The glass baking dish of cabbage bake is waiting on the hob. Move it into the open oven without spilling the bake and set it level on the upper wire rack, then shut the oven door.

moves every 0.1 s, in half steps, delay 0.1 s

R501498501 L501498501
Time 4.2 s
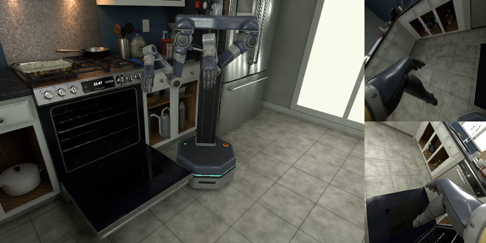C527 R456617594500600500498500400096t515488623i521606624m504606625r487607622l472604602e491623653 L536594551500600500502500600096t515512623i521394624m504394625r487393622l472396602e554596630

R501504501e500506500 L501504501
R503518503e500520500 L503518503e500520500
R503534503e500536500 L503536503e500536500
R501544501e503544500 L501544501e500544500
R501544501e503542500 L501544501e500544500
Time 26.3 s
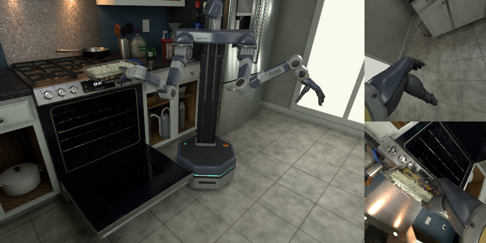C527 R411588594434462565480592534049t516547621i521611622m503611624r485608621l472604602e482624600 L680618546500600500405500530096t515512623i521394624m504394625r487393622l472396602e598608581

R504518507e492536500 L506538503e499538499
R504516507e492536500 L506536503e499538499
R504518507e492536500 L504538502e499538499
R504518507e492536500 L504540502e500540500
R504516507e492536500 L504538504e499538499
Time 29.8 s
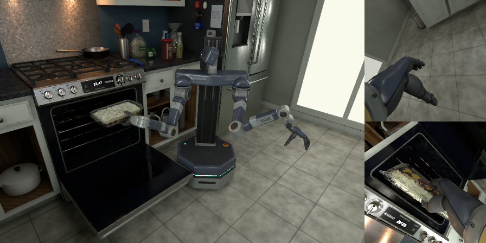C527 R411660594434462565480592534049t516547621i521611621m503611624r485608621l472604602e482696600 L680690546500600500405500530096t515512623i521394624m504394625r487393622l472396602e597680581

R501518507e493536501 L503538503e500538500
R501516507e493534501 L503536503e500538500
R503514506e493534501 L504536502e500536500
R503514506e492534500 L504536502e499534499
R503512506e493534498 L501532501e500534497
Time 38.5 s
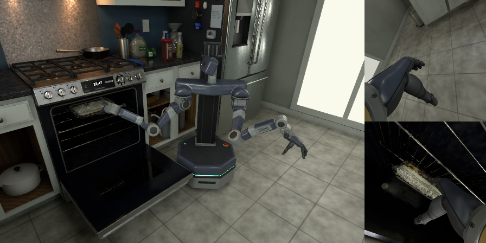C527 R353668652436464567475593526096t514494624i524627613m505630620r485628613l466616593e452702616 L680706546499600500405500530096t515512623i521394624m504394625r487393622l472396602e598697580

R501498501
Rm499501499
Rt504502501
Rt533518501i501506495m499504498r500501499
Rt557548489i502511490m500511494r500506495l499501498
Rt556574469i502513488m500516489r499509493l497503496
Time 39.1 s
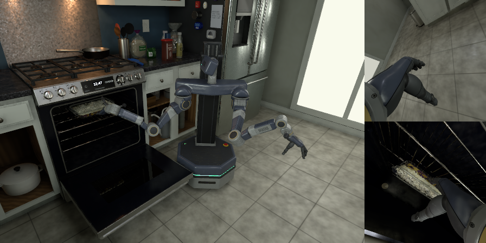C527 R353668652436463567475593527096t534502626i524629611m504634617r485628612l466616593e452702616 L681706546499600500405500530096t515512623i521394624m504394625r487393622l472396602e598697580

Rt521585454i502510490m500516488r498510492l495505494
Rt487568459m500511490r498510491l495505494
Rt476538479i501504495r499508492l497504495
Rt484513495i501503496
R501498501t495502501i499486508m500492506r500498501l499500500
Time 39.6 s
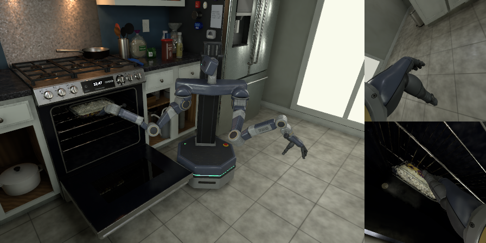C527 R353668652436463567475593527029t561601575i526638603m504652604r483643599l461622586e452702616 L681706546499600500405500530096t515512623i521394624m504394625r487393622l472396602e598697580

Rt502497503i498462511m500468515r501479513l501491508
Rt504495504i497450504m501444512r503455515l504472514
Rt503496503i498461494m501451501r503448505l506458507
Rt502497501m500469495r503460494l506460497
Rt503498500m500488496r501479493l504475493
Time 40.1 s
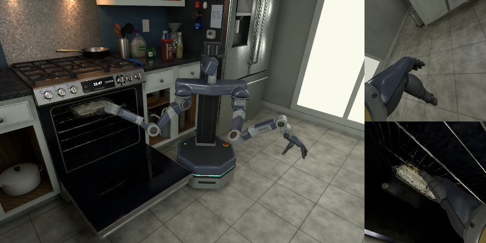C527 R353668652436463567475593527000t562598579i523585609m505594616r486592612l466586598e452702616 L680705546499600500405500530096t515512623i521394624m504394625r487393622l472396602e598697580

Rt502498501i500497497m500492497r501491496
Rl501496499
Rl501496503
Rl501496503
Rl502496502
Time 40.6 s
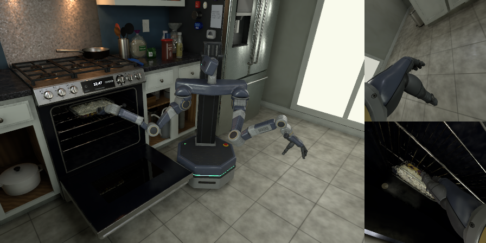C527 R353668652436463567475593527000t564596580i523581605m505584612r487578606l469568593e452702616 L680705546499600500405500530096t515512623i521394624m504394625r487393622l472396602e598697580

Rl501502502
Rl500503502
Rl500504502
Rl500503502
Rl500503502
Rl500502502
Rl500502502
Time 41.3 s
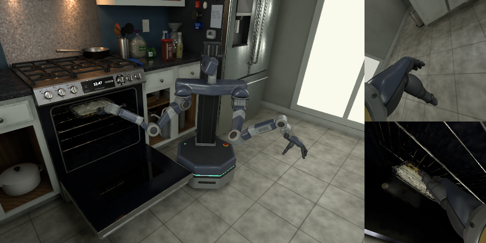C527 R353668652436463567475593527000t564596580i523581605m505584612r487578606l470572599e452702616 L680705546499600500405500530096t515512623i521394624m504394625r487393622l472396602e598697580

Rl500503502
hold
Rl499503502
R513498488l499503502
R537498464l499503502
R561498439l500504501
R577498422l500504501
R588498409l500504501
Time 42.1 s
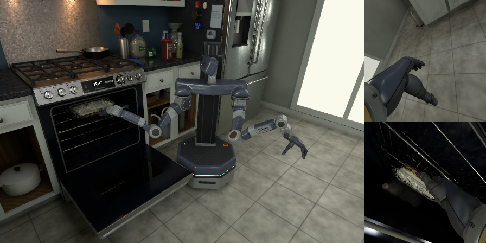C527 R360668645436463567475593526000t564596580i523581605m505584612r487578606l469578603e457705613 L680705546500600500405500530096t515512623i521394624m504394625r487393622l472396602e598697580

R592498405l500503501
R596506410499500499500l499503501
R603520417496500496500l499503501
R607538433492500494500l499504501
R607558448488498490500l500504500
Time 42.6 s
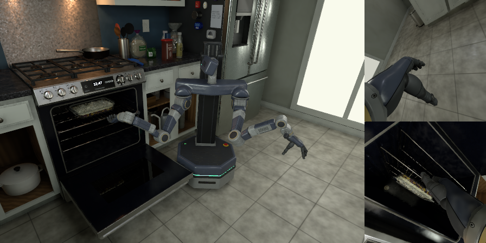C527 R385671620434465567476594525000t564596580i523581605m505584611r487578606l469584604e471712605 L680706546500600500405500530096t515512623i521394624m504394625r487393622l472396602e597697580

R607570460487498485500l500504500
R606574465487498485500l500504500e576536506
R605576470487498485500e594530499
R605576470485496484500l499503500e606522495
R605576467485496484500l499504500e609514501
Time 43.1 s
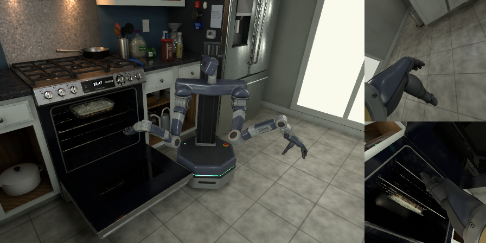C527 R414690608429482568487598514000t564596580i523581605m505584611r487578606l469591605e492722605 L681706546499600500405500530096t515512623i521394624m504394625r487393622l472396602e598697580

R605576467487498485500e606508506
R603578468485498484500l500504499e604502513
R603576468485496484500l500504499e603496518
R605574467485496484500l500504499e601490522
R605576467485496484500e599482523
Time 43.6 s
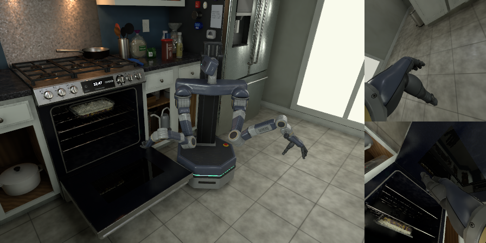C527 R442711599425501566502600501000t564596580i523581605m505584611r487578606l468597604e521724608 L681706546499600500405500530096t515512623i521394624m504394625r487393622l472396602e597697580

R602576467485496484500l499503499e601470525
R602576467485496484500l499503499e601458522
R605576467485496484500l499503499e594454523
R605578467485496484500l500503499e568468530
R599578464485498484500l500503499e540484532
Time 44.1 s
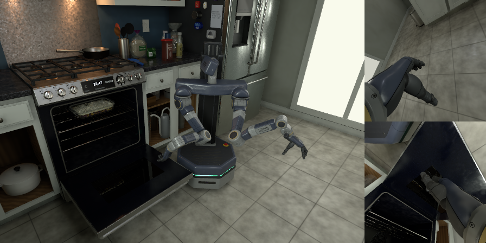C527 R470733590423520561516598488000t564596580i523581605m505584612r487578606l467602602e548716616 L681706546499600500405499530096t515512623i521394624m504394625r487393622l472396602e598697580

R595580459485498484500l500503499e523490522
R590582453487498482500l499503498e518490511
R587582447488500484500l499504498e511488498
R583584446488500484500e506488489
R580586446488500484500e499492484
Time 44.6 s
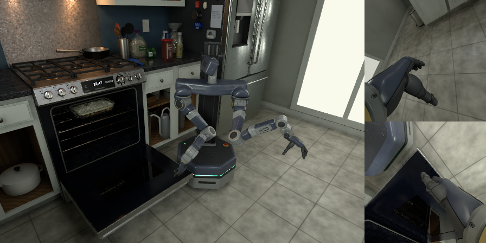C527 R496756578426538556530593477000t564596580i523581605m505584612r487578606l466606601e555712621 L681706546499600500405499530096t515512623i521394624m504394625r487393622l472396602e597697580

R569596454489500488500e485506484
R550610468493500493500e473514482
R523624487499500499500e461520478
R495630507504500507500e449524471
R469616531512500516500
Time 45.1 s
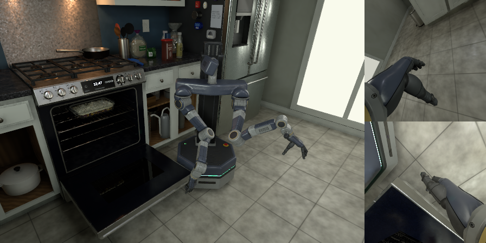C527 R513785567430546554537589472000t564596580i523581605m505584611r487578606l466609599e550714615 L681706546499600500405499530096t515512623i521394624m504394625r487393622l472396602e598697580

R448586553520500525500
R442552561520498528500
R449520554516498523500
R466500537512500516500
R485496516
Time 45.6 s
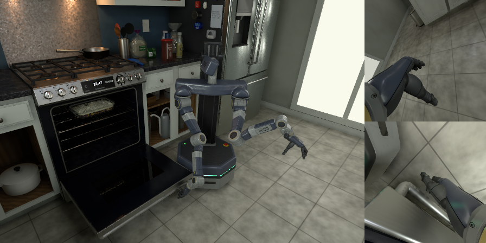C527 R501804580422521559517598487000t564596580i523581605m505584611r487578606l466609599e536720611 L681706546499600500405499530096t515512623i521394624m504394625r487393622l472396602e598697580

hold
R500498500
hold
R500486500501500501500
R500464500504500504500
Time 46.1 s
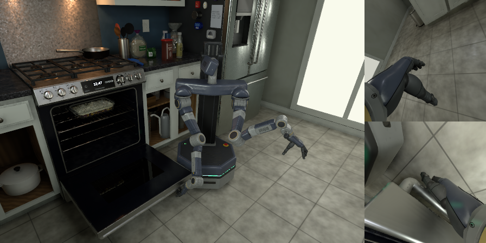C527 R499803582422517560513599490000t564596580i523581605m505584611r487578606l466609599e535721611 L681706546499600500405499530096t515512623i521394624m504394625r487393622l472396602e598697580

R500442497507500507500
R499426496508500512500
R495406494509502513500t502498501r500495499e529488508
R490392495511502515500e531486510
R486380497511502515500t500499502e526488511
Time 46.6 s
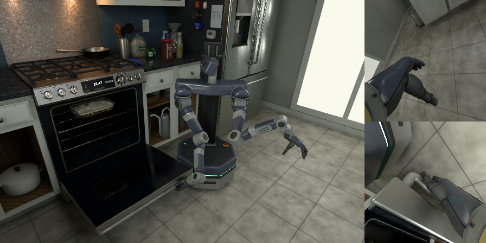C527 R499784581422506562505600496000t565597577i523582605m505584611r487584607l466609599e541719614 L681706546499600500405499530096t515512623i521394624m504394625r487393622l472396602e598697580

R482370495509502516500t498500503e524490511
R477364499509502516500t496500503e521492511
R474364502508502515500e531480504
R471364507508502512500e546460494
R468366513507502510500e556442487
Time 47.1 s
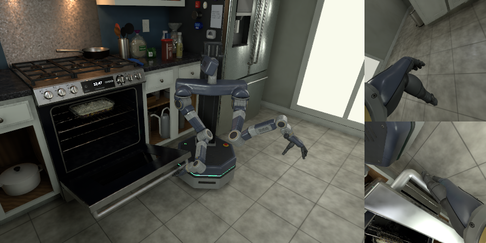C527 R495750581425492565494600505000t563598577i523582605m505584611r487583607l466609599e548715616 L681706546499600500405499530096t515512623i521394624m504394625r487393622l472396602e597697580

R462368518507500510500e556432484
R458370522507500510500e548430481
R452372525507500510500e535438482
R449376530507500510500e519460485
R443378536507500510500e510474488
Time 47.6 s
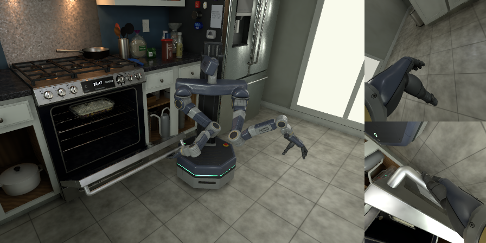C527 R485716587428483567488598512000t564598577i523582605m505584611r487581607l466609599e561699612 L681706546499600500405499530096t515512623i521394624m504394625r487393622l472396602e598697580

R439380540505498509500
R434384544507496507500
R430390548507496507500
R425394552507496507500
R424398556507496507500
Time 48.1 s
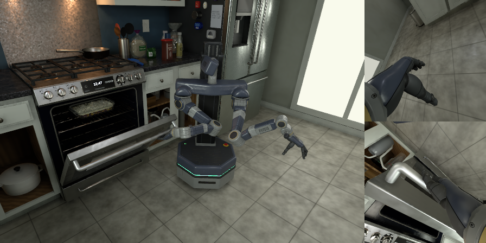C527 R470686599430475566482597517000t564598577i523581605m505584611r487580607l466609599e562693607 L681706546499600500405499530096t515512623i521394624m504394625r487393622l472396602e598697580

R419402560505496509500
R416408563505496509500
R412414567507496507500
R410418571507496507500
R407424574507496507500
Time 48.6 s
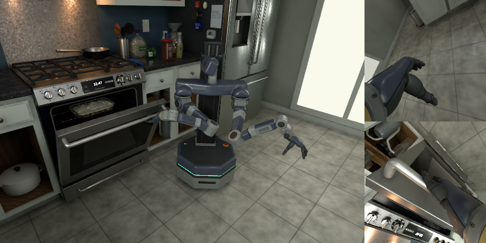C527 R449662616431468565477595521000t564598577i523581605m505584611r487579607l466609599e554686594 L681706546499600500405499530096t515512623i521394624m504394625r487393622l472396602e598697580

R404432576507496507500
R404440576505496506500e421436440
R409448575507496505500e415430448
R416456568505496506500e414434459
R425466560504496504500
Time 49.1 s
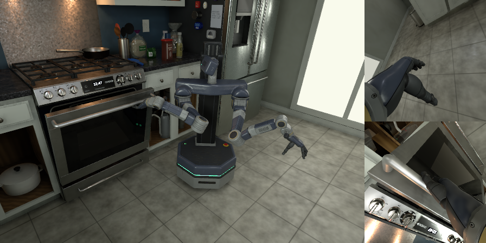C527 R425646637433462563472592526000t564597578i523581605m505584611r487579607l466609599e534671578 L681706546499600500405499530096t515512623i521394624m504394625r487393622l472396602e597697580

R437474549503496503500 L500498500
R447480540503496503500
R456484529
R467488520
R477492510
